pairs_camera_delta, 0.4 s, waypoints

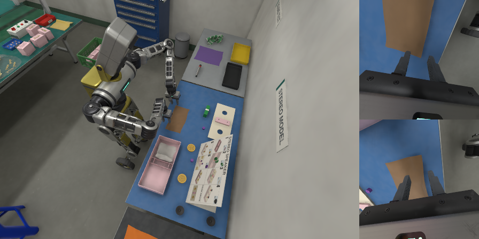R -99 11 1271, 15 59 79, -93 -18 31, 40. L -39 -136 1370, 15 59 79, -93 -18 31, 40. Base. Camera 1932, 8 -53 -84

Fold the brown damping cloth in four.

R: position x=-6 y=-1 z=-50 rotation rx=+0.4 ry=-0.8 rz=+0.6 | L: position x=+8 y=-4 z=-5 rotation rx=+1.1 ry=-6.9 rz=-7.5
